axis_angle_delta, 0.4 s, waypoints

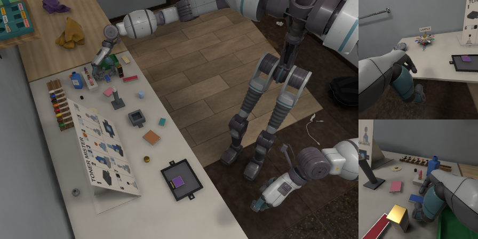R 488 -779 9, 18 45 -88, 94 -33 2, 17, tips 24 32 133, 25 84 135, 9 54 93. L 629 239 126, 4 -33 -94, -100 -4 -2, 26, tips 24 -26 133, 25 -90 135, 9 -54 93. Base. Camera 1131 241 1166, -47 -36 -81, -62 78 1

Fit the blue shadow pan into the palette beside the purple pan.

right position: 0.0 0.0 -0.4; rotation: -0.94 -0.02 -0.33 0.2; gripper: 0.8; thumb: 0.0 0.5 0.0; index: 0.1 -0.7 0.1; middle: 0.0 0.0 0.0
left position: 0.0 0.0 0.0; gripper: 2.6; thumb: 0.0 0.0 0.0; index: 0.0 0.0 0.0; middle: 0.0 0.0 0.0
